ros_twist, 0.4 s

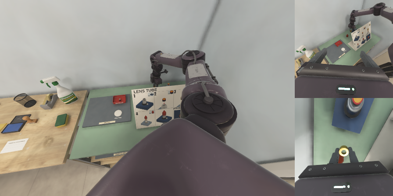R 457 -594 88, 1 0 -100, -93 37 -1, 29. L 488 108 564, 12 -81 -57, -99 -9 -7, 110. Base. Head -50 51. Camera 105 -60 709, 40 -49 -77, -77 -64 0

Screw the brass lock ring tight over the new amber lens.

right_twist: {linear: {x: -0.101, y: -0.126, z: 0.122}, angular: {x: -0.01, y: -0.01, z: 0.11}}
right_gripper: {position: 0.000}
left_twist: {linear: {x: 0.000, y: 0.000, z: 0.000}, angular: {x: 0.00, y: 0.00, z: 0.00}}
left_gripper: {position: 0.110}
cmd_vel: {linear: {x: 0.000, y: 0.000}, angular: {z: 0.000}}
head: {pan: 0.00, tilt: 0.00}
